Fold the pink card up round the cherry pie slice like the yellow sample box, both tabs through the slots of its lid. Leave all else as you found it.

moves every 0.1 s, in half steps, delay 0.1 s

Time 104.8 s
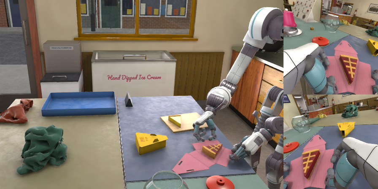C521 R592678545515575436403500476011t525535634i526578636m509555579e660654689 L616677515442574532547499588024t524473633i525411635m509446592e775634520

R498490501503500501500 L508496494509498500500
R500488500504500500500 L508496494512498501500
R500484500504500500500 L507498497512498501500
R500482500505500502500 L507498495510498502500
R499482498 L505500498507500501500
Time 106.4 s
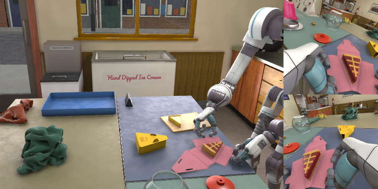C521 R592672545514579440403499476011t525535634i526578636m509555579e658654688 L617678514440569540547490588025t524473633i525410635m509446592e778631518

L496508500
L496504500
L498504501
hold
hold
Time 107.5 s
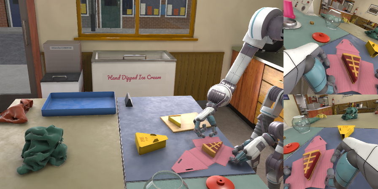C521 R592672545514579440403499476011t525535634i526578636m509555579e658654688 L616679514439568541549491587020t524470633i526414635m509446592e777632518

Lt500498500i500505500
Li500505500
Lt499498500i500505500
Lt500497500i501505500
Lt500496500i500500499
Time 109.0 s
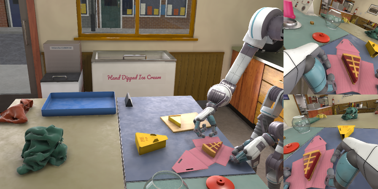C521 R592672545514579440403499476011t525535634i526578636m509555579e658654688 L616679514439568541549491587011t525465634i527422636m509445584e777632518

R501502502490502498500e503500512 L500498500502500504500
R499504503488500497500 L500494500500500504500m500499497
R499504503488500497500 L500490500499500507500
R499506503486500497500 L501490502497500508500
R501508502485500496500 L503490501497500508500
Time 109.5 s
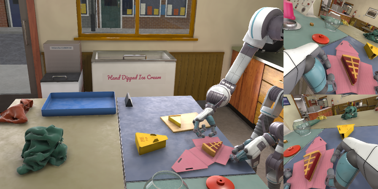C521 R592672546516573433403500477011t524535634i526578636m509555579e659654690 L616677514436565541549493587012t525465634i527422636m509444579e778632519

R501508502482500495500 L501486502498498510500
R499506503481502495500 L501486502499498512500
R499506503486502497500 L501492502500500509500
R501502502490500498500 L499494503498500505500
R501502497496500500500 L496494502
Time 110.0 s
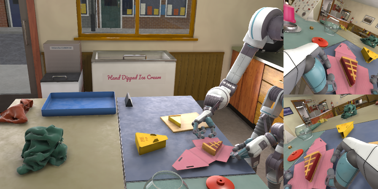C521 R592673546518562424403501477011t524535634i526578636m509555579e662655694 L616674514431561539549499587012t524465634i527422636m509444579e781635523

R503502497503500501500 L497496503497500497500
R503498492508500503500 L495496504495500493500
R501496493512500503500 L495498502493500490500t500495499i500505499m500500499
R501498493515500504500 L493498503492500486500t499505503i499497503m500501513
R501496493515500504500 L495496502492500486500t499502504i499499504m500501514
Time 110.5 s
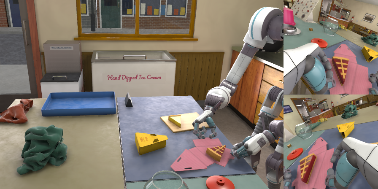C521 R592674545518566427403500477012t524534634i526577635m509555579e662655693 L615674514434566536548500587000t525456630i528433632m509445579e779635523

Lt499499503i500501503
Rt501510496 Lt499495501i500504501
Lt500494500i501504500
R500498500 L500494500t500494500i500503500
L500488500t500498500i500499500
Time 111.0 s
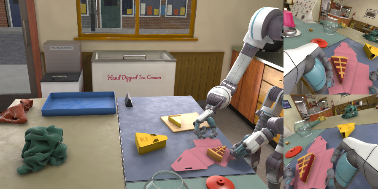C521 R592673544516570431403500477012t524534635i526577635m509555579e661655690 L614673515438570535548500587000t524454633i528434636m509445593e777634521

L501480497t500503500i499493500
L505470496t500507500i499490500
R500502500 L505464496t500510500i498489500
R500504500 L502462499t500511500i498489500
R500506500 L495470502496504500500t500511500i499489499
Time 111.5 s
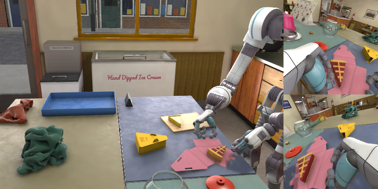C521 R592674544517570431403500477012t524534635i526577635m509555579e661655690 L615666514438570535548500588006t524461634i526423636m509445593e777632519

R500508500 L485478505488508499500t500511500i499489499
R501510502 L472486506483514496500t500511502i498489501
R499512503 L461490511479518496500t498511507i498490507
R498512501 L454490514474520496500t496511512i497490512e449482474
R498512501 L451492517474520496500t497509513i498494512
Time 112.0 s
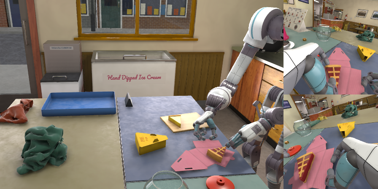C521 R592676544516570431403500477012t524534635i526577635m509555579e662655690 L607662516444577530560512579036t522480641i523403643m509445593e769629513

R500508500t502510495i502491496 L450490515472522497500t499505509
R501508502 L452492519472522497500t498502504i500498504
L453490516472522497500t498503502
R500502500 L452492519474522496500t501501500
L456494519476520495500
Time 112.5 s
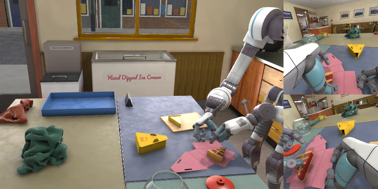C521 R592678544516570431403500477011t525534634i527577635m509555579e662655690 L594660520453586520575527561045t519487650i522398651m509445593e754625508

L461496520477518497500t502500500
L471500513481514497500
L482508508488510499500t499500500
L491516504t499500500
L496528502t500500499e497504503
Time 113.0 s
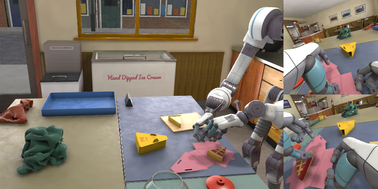C521 R592678544516570431403500477011t525534634i527577635m509555579e662655690 L588661522457589512582533548044t521486650i522398651m509445593e746623507

L500530500500500500500t501500500
L500526500
L500520500
L500512500
hold
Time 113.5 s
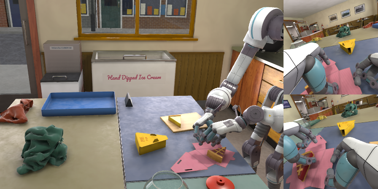C521 R592678544516570431403500477011t525534634i527577635m509555579e662655690 L587668522457589512582533548044t522486650i522398651m509445593e746625509

hold
L500502500
L500506500
L502508499
L502514499
L501520497
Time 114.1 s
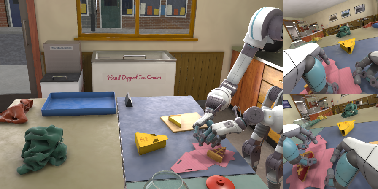C521 R592678544516570431403500477011t525534634i527577635m509555579e662655690 L587669522457589513582533548044t522486650i522398651m509445593e746625509

L499522498
L499518498
L500514500t502500500
L500512500500502500500
L500514500
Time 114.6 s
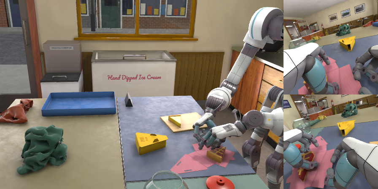C521 R592678544516570431403500477011t526535634i527578636m509555579e662655690 L588673522457589513582532548044t523486650i522398651m509445593e746626510

Lt501501500
hold
Lt499502500
Lt497501499
Lt496501499
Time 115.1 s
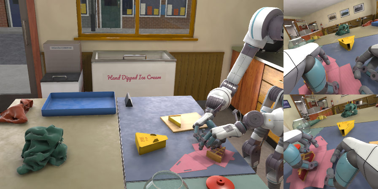C521 R592678545516570430403500477011t526535634i527578636m509555579e662655690 L588673522458590514582531547042t524484649i522398651m509445593e746625510

Rt499511495i502489495 Lt492500500
Rt499513494i502487494 Lt493499500
Lt493497499
R500498500 Lt494497499
R500496500 Lt496497499
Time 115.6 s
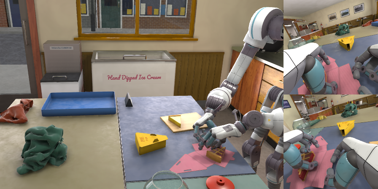C521 R592678544516570430403500477011t526535634i526578636m509555579e662655690 L588673522458590514582531547040t520482648i522398651m509445593e746626510

R499492498
R499488498503500501500 Lt497498500
R500486496
R501484493503500501500 Lt498499500
R503484492503498501500 Lt497500500
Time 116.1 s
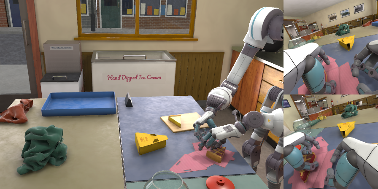C521 R592676544516571431403500477011t525535634i526578636m509555579e662655689 L588674522458590513582532547036t518478647i522398651m509445593e746626510

R502482490503498501500
R501484488504500500500 Lt500501500
R503484488 Lt497501500
R505486487503500501500e483494492 Lt500502500
R504488485503500501500e472490497 Lt497501501
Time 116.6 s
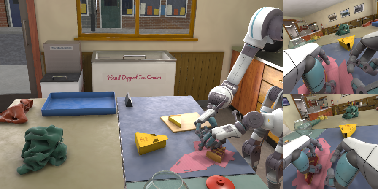C521 R593672541516573433403500477011t525535634i526578636m509555579e661655686 L588674522457589513582532547036t518478647i522398651m509445593e746626510

R503488486504500500500e470488496 Lt500501500
R503490486504498500500e473490494 Lt498501501
R504492483503498501500e483492490 Lt500502500
R503496486503500501500t501508498i501493498 Lt498502500
R503498488t500504500i500496500 Lt500503500
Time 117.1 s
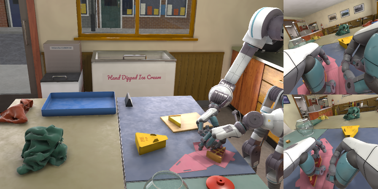C521 R594669537515575436403500477000t525546629i528565630m509555579e655652684 L588674522457590513582532547035t518477647i522398651m509445593e746626510

R501498493502500499500t500504500i500496500 Lt498502501
R500500496t499495504i499503504m500499514 Lt500503500
Rt499498504i499501504 Lt498503501
Rt500502503 Lt500503500
Rt500505501 L500500500
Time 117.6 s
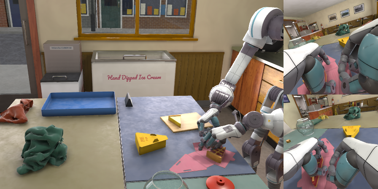C521 R595669535515576436403500477000t524546634i528566636m509554592e655652681 L588674522457589513582532547035t517478647i522398651m509445593e746626510

Rt500506500i500499500 Lt498502500
R500500500t500504498i501495498m500500499
Rt501508495i502491495m500500496 Lt498501500
Rt502512492i503487492
Rt502512493
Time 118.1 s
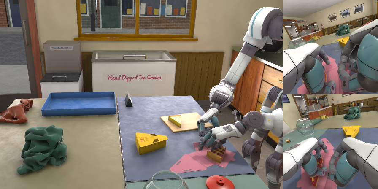C521 R595669535515576436403500477000t524550633i528565635m509554590e655652682 L588674522457589513582532547036t516479647i522398651m509445593e746626510

Rt502507495i502493495m500500499 L500498500t500501500
R499502503t501495500i500507499m500500501 L500492500t501501500
R499502507500502500500t500482501i498521501m500500503 L499478498t503503501
R499502513t499480502i497523502m500500504 L500464500t504504502
R501504517497504499500t499484502i497516501 L500458500t505502497i501504494
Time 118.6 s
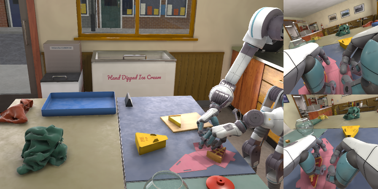C521 R594669537515576436402500478012t524535634i526582636m509554592e655652683 L588669522457589513582532547039t519481648i522398651m509445593e747625509

R502504519497504499500t500493500i499506500 L502460499t504498492i501505492
R502506519498504501500t500498499 L507470495504496498500t503498492i501504492
R497504519498504501500 L513482490508494499500t501498495
R498506521497504499500 L523496483512490497500t500493499i501507498m500500498
R500504520497504499500i500499500 L530500478516484497500t500499497i500501497m500501500
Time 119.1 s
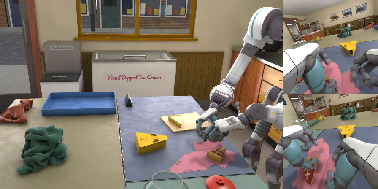C521 R594670541513574434402500481022t524529633i525588636m509554593e658654686 L590663520457589515581530551034t523479639i523404642m509445593e748623507

R501504517498504501500t501501500 L534500474521482497500t500496499i500504499m500500499e531498497
R499504513 L535502471521480497500t501491498i501509498m500500497e533496494
R499508507500502500500t500501500 L537502471520480496500t500500501i500501499m500499500e533498496
R501516502 L538506472522480495500t501497499i501503498m500500498
R501520497 L537502471521480497500t500507499i499493499m500500502
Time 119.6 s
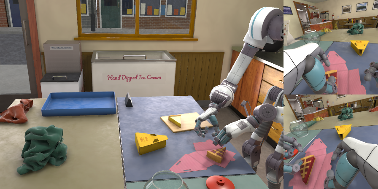C521 R594671545511574433401500484020t524530633i525587635m509554593e661655689 L599663514456587524571517569024t524472638i524411639m509445591e756623507

R501524497 L537500471521482497500
R501524497 L535502476518482496500
R500520496 L531502476516484497500m500500501
R500516496 L522510481514488496500
R501510497 L514514487510492498500
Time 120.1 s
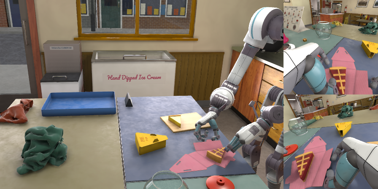C521 R594677544511574433401500484020t524530633i525587635m509554593e663655689 L608663508453583531559503581032t524478637i524406638m509445593e765623507

R500506500e497498503 L508524494
L504534498
L501538502e499508507
L499536503
L499526498
